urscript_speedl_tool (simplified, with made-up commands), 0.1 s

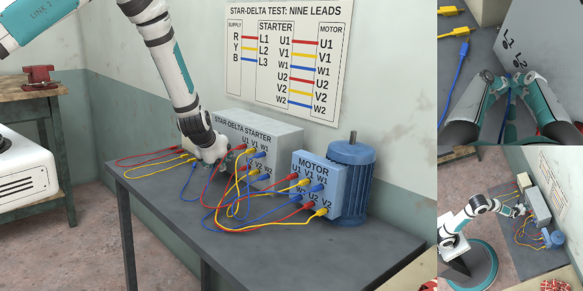R 9 441 1045, 29 71 64, 78 22 -59, 1, tips 0 -10 140, 8 -4 140, 6 5 140, -3 7 140, -8 -5 141. Base. Camera 493, 0 35 94, 100 0 0

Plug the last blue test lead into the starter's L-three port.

speedl(in_tool([0.000, 0.000, 0.000, 0.00, 0.00, 0.00]), a=5)
rq_move(241)
set_thumb([0.000, 0.014, -0.002])
set_index([0.000, 0.000, 0.000])
set_middle([0.000, 0.000, 0.000])
set_ring([0.000, 0.000, 0.000])
set_little([0.000, 0.000, 0.000])
set_base([0.000, 0.000, 0.00])
